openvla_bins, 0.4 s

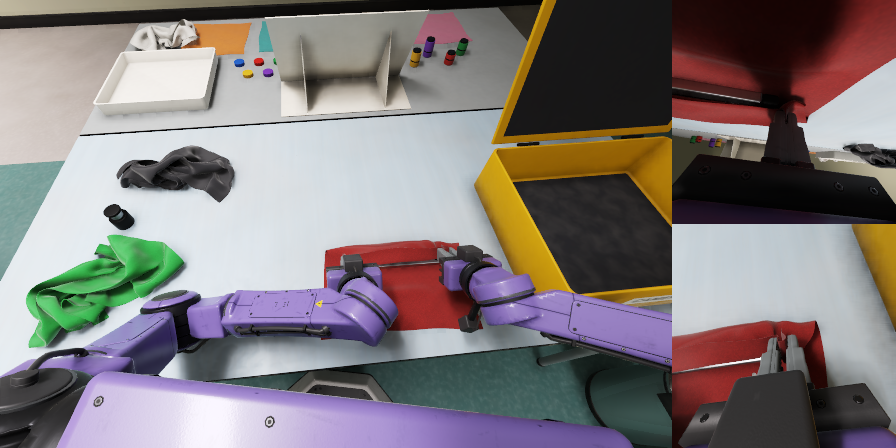R 238 68 641, -7 -21 98, 100 -7 5, 11. L 24 84 630, -8 -21 97, -99 8 -7, 2. Base. Head 6 57. Camera 614, 0 -54 -84

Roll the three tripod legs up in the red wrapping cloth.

128 128 128 129 128 129 22 128 128 128 129 128 128 33 128 128 128 128 128
